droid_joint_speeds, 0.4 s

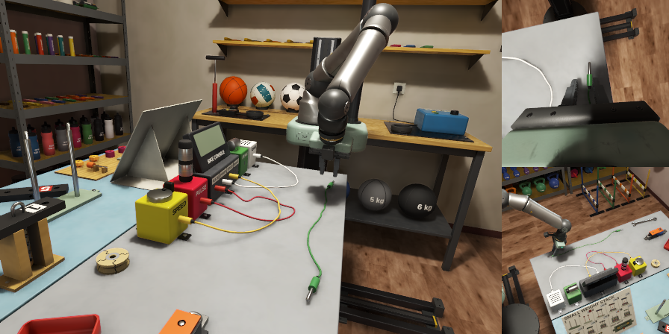R joints -39 53 -41 98 38 70 166, 485 98 55, -40 4 -91, 11 99 0, 28. Torso joints 519. Base. Camera 1398 118 347, -91 -26 -32, -29 95 5

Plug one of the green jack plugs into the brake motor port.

[-0.02, 0.00, 0.00, 0.04, 0.07, -0.02, 0.10, 0.75, 0.000, 0.000, 0.000, 0.000]
